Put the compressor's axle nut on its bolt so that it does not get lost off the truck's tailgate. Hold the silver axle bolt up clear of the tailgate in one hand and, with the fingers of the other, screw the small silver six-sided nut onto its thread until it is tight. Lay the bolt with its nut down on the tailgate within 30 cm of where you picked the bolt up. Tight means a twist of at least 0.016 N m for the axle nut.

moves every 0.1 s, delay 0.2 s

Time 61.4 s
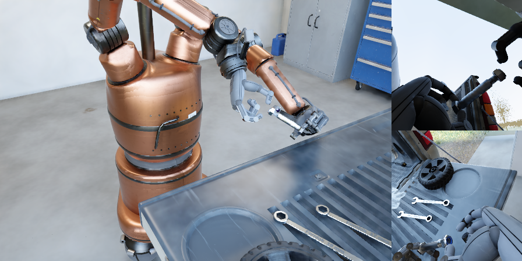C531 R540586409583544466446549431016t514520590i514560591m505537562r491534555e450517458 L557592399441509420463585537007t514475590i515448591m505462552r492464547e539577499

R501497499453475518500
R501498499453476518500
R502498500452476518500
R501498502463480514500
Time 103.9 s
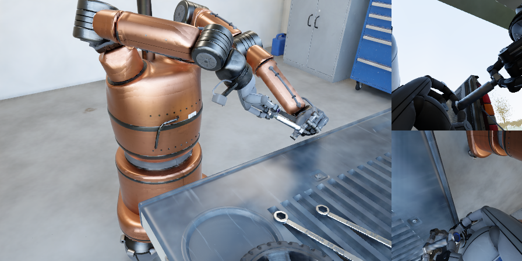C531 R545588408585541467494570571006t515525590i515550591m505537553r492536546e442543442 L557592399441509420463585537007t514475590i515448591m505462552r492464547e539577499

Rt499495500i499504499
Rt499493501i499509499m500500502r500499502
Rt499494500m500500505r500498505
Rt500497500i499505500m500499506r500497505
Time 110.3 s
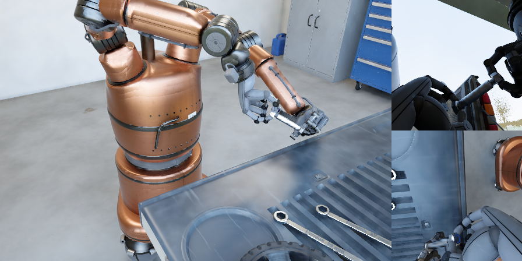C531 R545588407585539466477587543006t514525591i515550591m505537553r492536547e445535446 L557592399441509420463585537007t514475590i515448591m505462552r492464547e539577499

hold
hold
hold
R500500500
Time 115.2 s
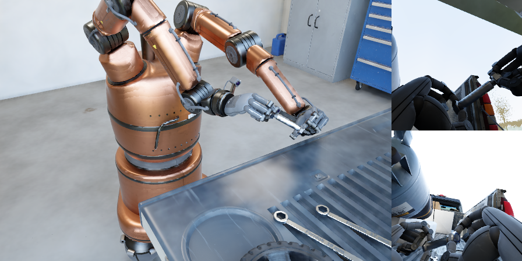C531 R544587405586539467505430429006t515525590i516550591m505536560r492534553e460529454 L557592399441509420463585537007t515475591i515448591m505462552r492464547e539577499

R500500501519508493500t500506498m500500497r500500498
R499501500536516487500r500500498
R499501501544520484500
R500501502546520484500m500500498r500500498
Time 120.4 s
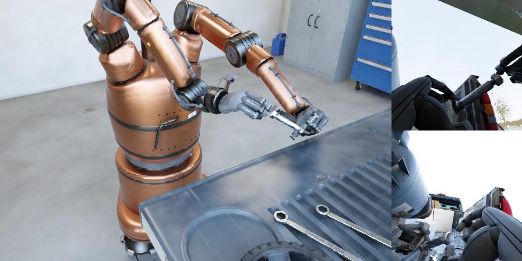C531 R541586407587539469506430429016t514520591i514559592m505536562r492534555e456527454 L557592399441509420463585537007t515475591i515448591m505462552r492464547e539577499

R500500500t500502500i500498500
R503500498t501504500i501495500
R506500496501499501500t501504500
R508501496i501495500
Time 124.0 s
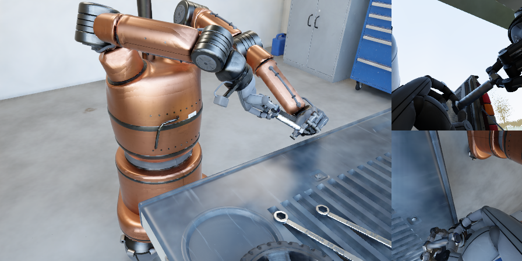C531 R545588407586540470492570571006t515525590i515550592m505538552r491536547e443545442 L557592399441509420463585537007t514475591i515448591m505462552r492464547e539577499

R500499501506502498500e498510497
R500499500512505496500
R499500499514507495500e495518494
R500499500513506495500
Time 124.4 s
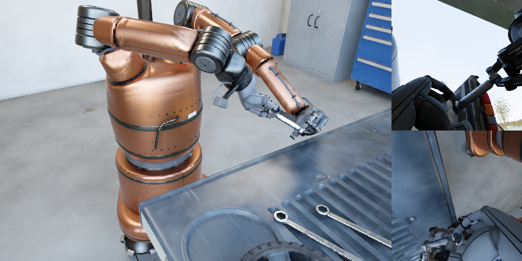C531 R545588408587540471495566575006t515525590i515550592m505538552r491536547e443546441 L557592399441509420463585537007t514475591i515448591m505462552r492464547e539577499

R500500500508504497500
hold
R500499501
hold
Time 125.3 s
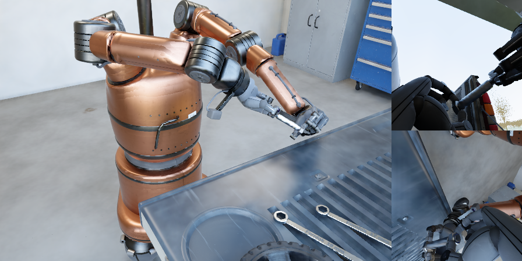C531 R545587407587540470506551586006t515525590i515550592m505538552r491536547e440555439 L557592399441509420463585537007t514475591i515448591m505462552r492464547e539577499

R500499500531514489500e489539499
R500499500529513490500
R500499499519509493500
Re497509501
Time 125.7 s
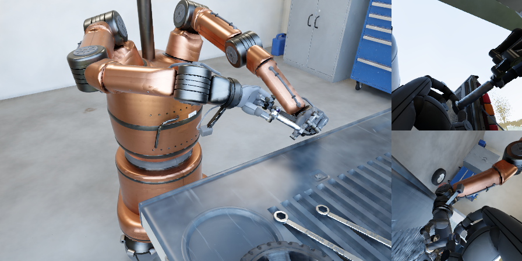C531 R545587407587540470532502595006t515525590i515550592m505538552r491536547e436571437 L557592399441509420463585537007t514475591i515448591m505462552r492464547e539577499

hold
hold
Rt499505498i501494497
Rt500502499i501498499
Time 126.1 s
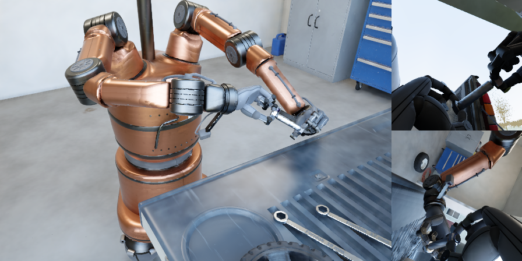C531 R545587407587540470539484591006t515525590i515550592m505538552r491536547e434578438 L557592399441509420463585537007t514475591i515448591m505462552r492464547e539577499

Rt500499500i500501500
Rt500496500i499503500
Rt500494501i499505500
Rt499492500i499509499m500499504r500499504
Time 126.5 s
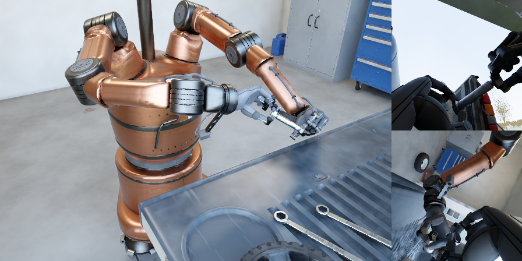C531 R545587407587540470539484591007t515525590i515551592m505538552r491536547e434578438 L557592399441509420463585537007t514475591i515448591m505462552r492464547e539577499

Rt499497500i499507500m500499505r501498505
Ri499504500m500500505r501498506
Rt500502500m500500505r500499504
Ri500499500m500500505r500500503
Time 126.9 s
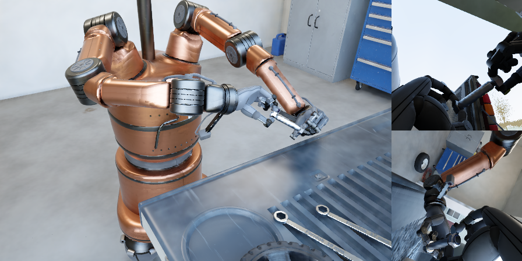C531 R545587407587540470539484591018t514517591i514559591m505537555r491535550e434578438 L557592399441509420463585537007t515475591i515448591m505462552r492464547e539577499

R499499501499499501500t500501500m500499504r500500502
R495498502490495503500 Lt501491496
R492496504480490507500
R492496504468485511500
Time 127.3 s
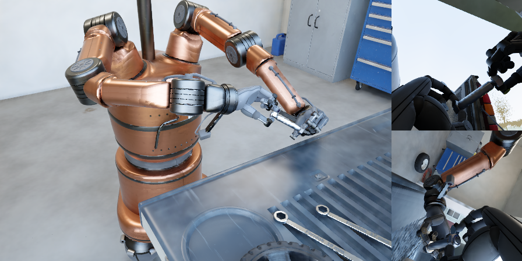C531 R545587407587540470538485591016t514519591i514559592m505537561r492534555e434577438 L557592399441509420463585537007t515475591i515448591m505462552r492464547e539577499

R494497503458481514500
R496498503454478515500
R498499502454478515500
R499500500454479515500
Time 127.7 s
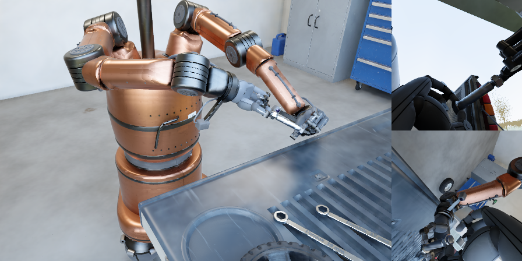C531 R542586408587540470517531593016t514519591i514559592m505537562r492534555e435566437 L557592399441509420463585537007t514475590i515448591m505462552r492464547e539577499

R500501500454479516500
R499500500454479516500
R499500500454478515500
R499500500454478515500e502474508
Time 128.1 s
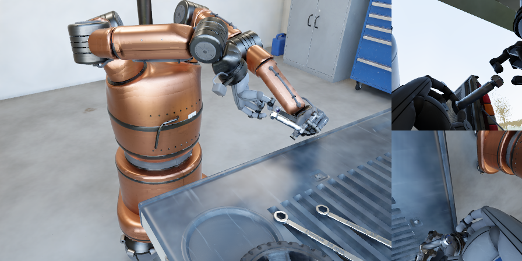C531 R542587408587540472478583551016t514519591i514559592m505537562r492534555e439552439 L557592399441509420463585537007t514475590i515448591m505462552r492464547e539577499

R499500499454479515500
R500500499453479515500
R499499499453479515500e503483507
R499499499453479515500
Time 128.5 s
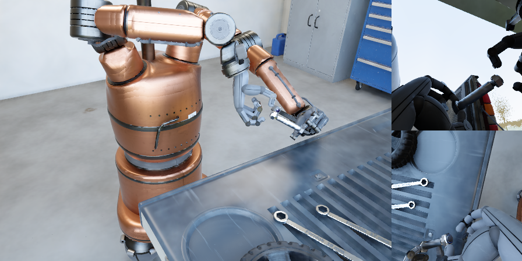C531 R541587408587541472452585478016t514519591i514559592m505537562r492534555e440540443 L557592399441509420463585537007t514475590i515448591m505462552r492464547e539577499

R500499498453478515500
R500498498454478515500e501499501
R500498499454478514500
R500498499454478514500
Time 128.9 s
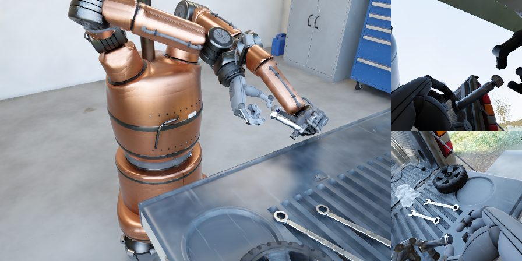C531 R541587407586542471456535418016t514519591i514559592m505537562r492534555e441534446 L557592399441509420463585537007t514475590i515448591m505462552r492464547e539577499

R501497499453478514500
R501497500453478514500
R500498500456479513500
R500499501473487508500
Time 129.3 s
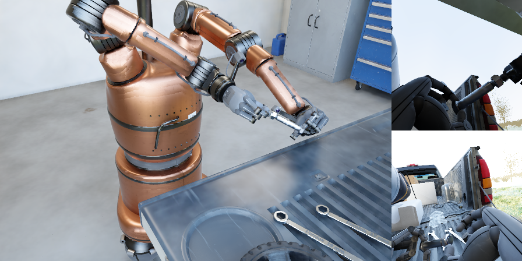C531 R541586406586542471486465407016t514519591i514559592m505537562r492534555e441536445 L557592399441509420463585537007t514475590i515448591m505462552r492464547e539577499

R500499501490495503500
R501498501
hold
hold
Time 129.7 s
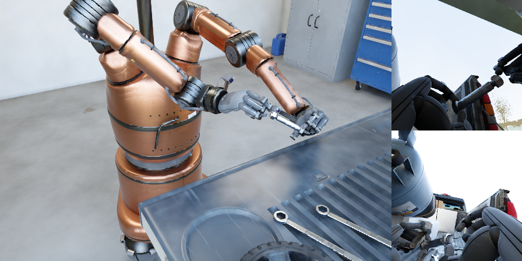C531 R541586407586542471510430429016t514519591i514559592m505537562r492534555e440537444 L557592399441509420463585537007t514475590i515448591m505462552r492464547e539577499

hold
Lt503490495i502509495
Lt503489495
hold
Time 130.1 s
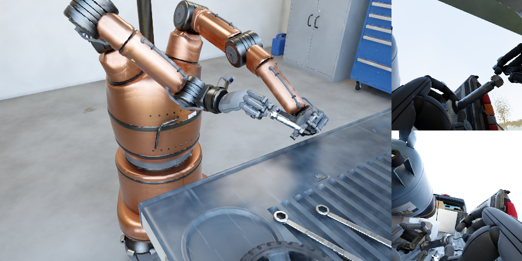C531 R541586406586542471510430429016t514519591i514559592m505537562r492534555e440537444 L557592399441509420463585537007t514475590i515448591m505462552r492464547e539577499

hold
R504501500499500499500t500505500i501495500 Li501510495
R507502499499501499500
R508503498i500495500
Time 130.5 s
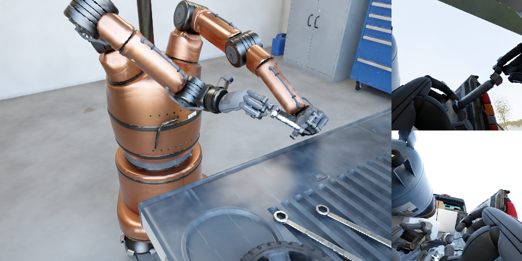C531 R541586406586542471510430429016t514519591i514559592m505537562r492534555e440537444 L557592399441509420463585537007t515474590i515448591m505462552r492464547e539577499

R507502498i500495500
R504501499t500502500i500495500
R501500500t500498500i501495500
Rt500499499i500499499
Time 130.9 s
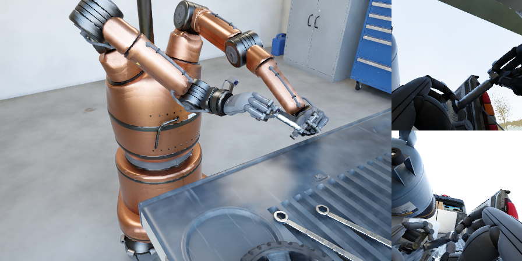C531 R544587406586541470509429430009t514524591i515554592m505537562r492534555e443540443 L557592399441509420463585537007t515474590i515448591m505462552r492464547e539577499

Rt501503498i501497498m500500499r500500499
Rt501507497i501495497m500500497r500500497
Ri501495497
Rt500507498i501493497m500500497
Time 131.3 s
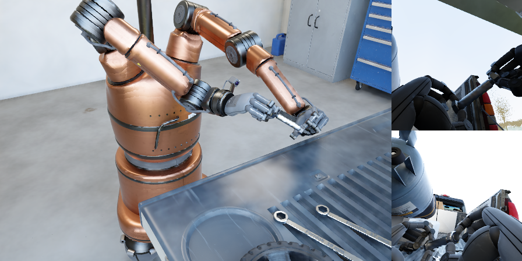C531 R545587406586541470509429430008t514523590i515551591m505537562r492534555e443540443 L557592399441509420463585537007t515474590i515448591m505462552r492464547e539577499

Rm500500497r500500498
R500499500503501499500r500500498
R500500500516507494500m500500497r500500498
R499501501531514489500r500500498
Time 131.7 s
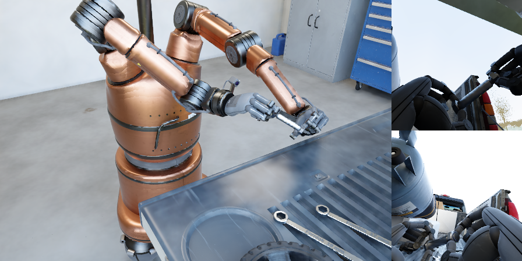C531 R545587406586541470509429430006t515525590i515550591m505537558r492534552e443540443 L557592399441509420463585537007t515474590i515448591m505462552r492464547e539577499

R499501502538518487500
R500501503540519487500m500500498r500501498e502497501
R500501503540518487500
R500502502540518487500
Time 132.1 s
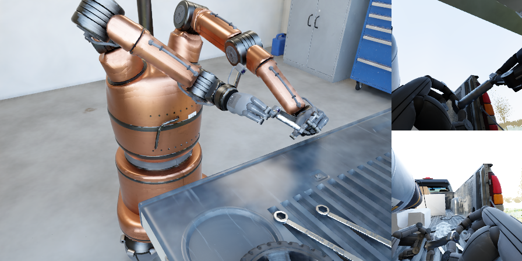C531 R545588406587540470487461409006t514525590i515550592m506537555r492534550e444539444 L557592399441509420463585537007t515475590i515448591m505462552r492464547e539577499

R500501502539518488500m500501499r500501499
R501500503540518487500e500501500
R500500503540518487500
R500501503539518487500
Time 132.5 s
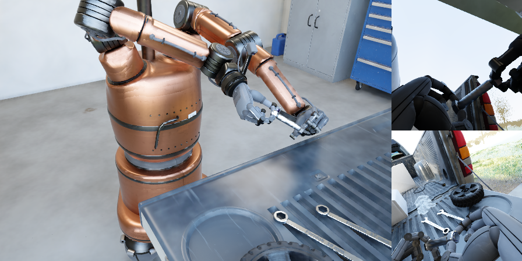C531 R545588406586540470459521411006t514525591i515550592m506537554r492535548e445538444 L557592399441509420463585537007t515474590i515448591m505462552r492464547e539577499

R500500502539518487500 Lt501490495
R500500502540518487500e498516494
R500500502540517487500
R500500502538517487500
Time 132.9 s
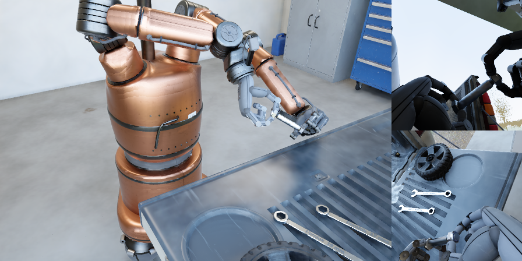C531 R545588407586540469450573453006t514525591i515550592m506538553r492536548e444540443 L557592399441509420463585537007t515475590i515448591m505462552r492464547e539577499

R501499502532514489500
R500499502526511492500
R500499501523510493500
R500499501522510493500
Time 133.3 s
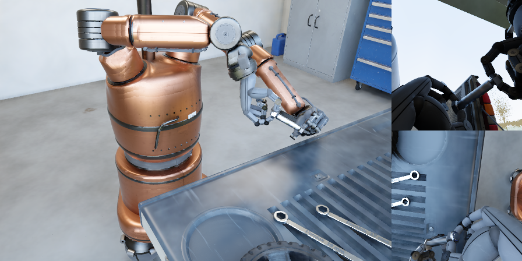C531 R545588408587540470461592510006t514525591i515550592m506538553r492536548e443548441 L557592399441509420463585537007t514475590i515448591m505462552r492464547e539577499

R500499500522510492500
R500499500522510492500
R500499501521510493500
R500499501520510493500
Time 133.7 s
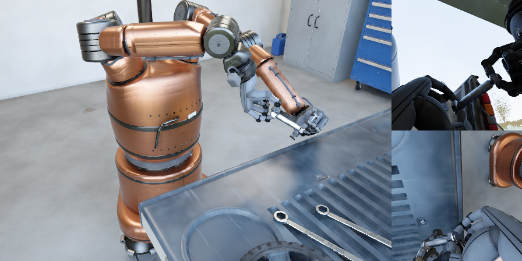C531 R546588408586540470474587542006t514525590i515550592m506538553r492536548e443553440 L557592399441509420463585537007t514475590i515448591m505462552r492464547e539577499

R500499500516507495500
R499499500511504497500
R500500501498499500500
Rt503507497r500501499
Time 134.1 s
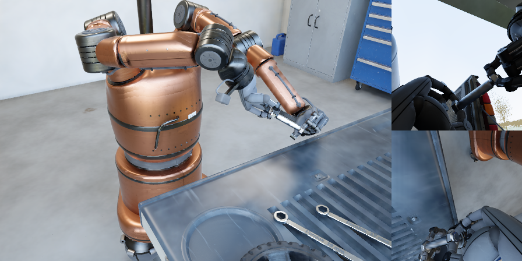C531 R546588408586540470491572569006t513525590i515550592m506538553r492536548e443558439 L557592399441509420463585537007t514474589i515448592m505462552r492464547e539577499

R500499501497499501500
hold
hold
R499499500506503498500
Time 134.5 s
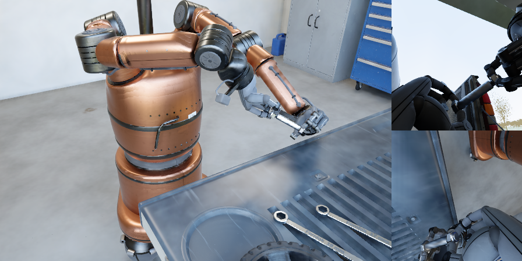C531 R546588408587540470491572569006t513525590i515550592m506538553r492536547e443558439 L557592399441509420463585537007t514474589i515448592m505462552r492464547e539577499

R500499500511505496500
R500500500508504497500
Lt501490497i502511494
hold
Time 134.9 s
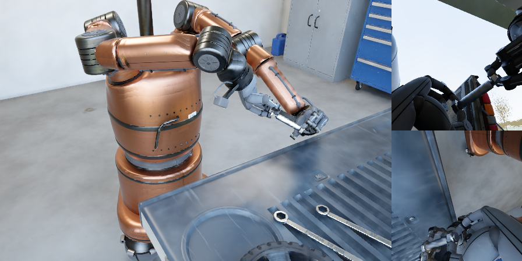C531 R546588408586540470495566575006t513525590i515550592m506538553r492537547e442560439 L557592399441509420463585537007t514474589i515448592m505462552r492464547e539577499

hold
R499499500t503505498i501495498
Rt501502499i500498499
Rt500499500i500501500
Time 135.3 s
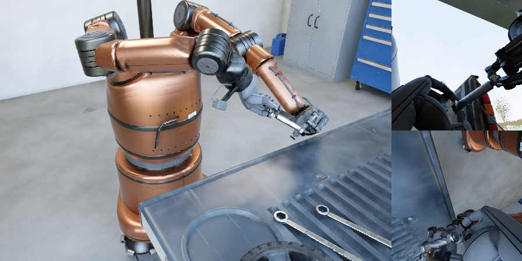C531 R546588408586540470497564576006t513525590i515550592m506538553r492537547e442560439 L557592399441509420463585537007t514474590i515448592m505462552r492464547e539577499

Rt498496500i499504500
Rt498494500i499506500
Rt499493501i499508500m500499504r500499504
Rt501497500m500499506r500497505
